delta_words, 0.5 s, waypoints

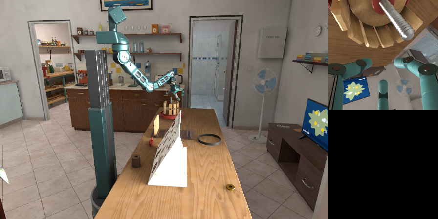R 145 428 1937, 42 78 47, 9 -55 83, 48, tips 0 -32 152, 28 16 152, -28 16 152. Base. Camera 635, 0 28 96, 100 0 0

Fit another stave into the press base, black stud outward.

R right 9 down 25 near 90 tipaway 24 cw 47 tipleft 9 close 1t500500500i500500500m500500500 B500500500
